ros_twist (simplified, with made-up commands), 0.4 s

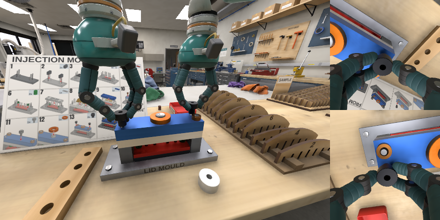R 481 -28 992, 1 1 -100, -23 97 1, 16, tips 0 -16 145, 12 18 146, -12 16 145. L 394 130 995, 1 0 -100, -73 68 0, 16, tips 0 16 145, 12 -17 146, -12 -17 146. Base. Head 7 22. Camera 201 12 1081, 92 11 -37, 12 -99 0

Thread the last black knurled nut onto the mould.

right_twist: {linear: {x: -0.004, y: 0.000, z: 0.000}, angular: {x: 0.00, y: 0.00, z: -0.82}}
right_gripper: {position: 0.001}
right_thumb: {thumb_x: 0.000, thumb_y: 0.000, thumb_z: 0.000}
right_index: {index_x: 0.000, index_y: 0.000, index_z: 0.000}
right_middle: {middle_x: 0.000, middle_y: 0.000, middle_z: 0.000}
left_twist: {linear: {x: 0.002, y: 0.001, z: 0.001}, angular: {x: 0.01, y: -0.01, z: -0.78}}
left_gripper: {position: 0.001}
left_thumb: {thumb_x: 0.000, thumb_y: 0.000, thumb_z: 0.000}
left_index: {index_x: 0.000, index_y: 0.000, index_z: 0.000}
left_middle: {middle_x: 0.000, middle_y: 0.000, middle_z: 0.000}
cmd_vel: {linear: {x: 0.000, y: 0.000}, angular: {z: 0.000}}
head: {pan: 0.00, tilt: 0.00}
